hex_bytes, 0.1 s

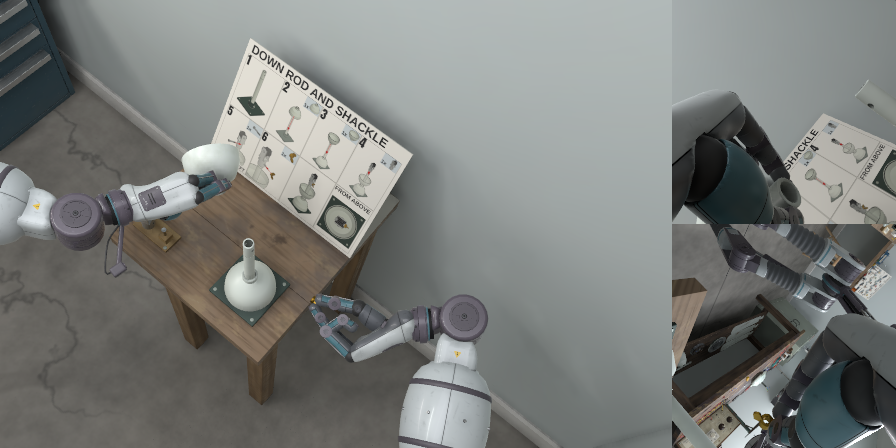R 95 1144 366, -83 2 56, -52 34 -78, 0, tips 22 48 153, 25 67 155, 9 56 78. L -110 1127 584, 56 64 53, -71 70 -9, 13, tips 21 -35 153, 23 -81 154, 9 -56 79. Base. Camera 1368, 10 90 42, 99 -11 0

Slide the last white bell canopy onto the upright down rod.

800800800800800800FF680080080080080080080080080085677978E83F6D392BFFF7FD81E80A7FF7DF80E800800800800800800
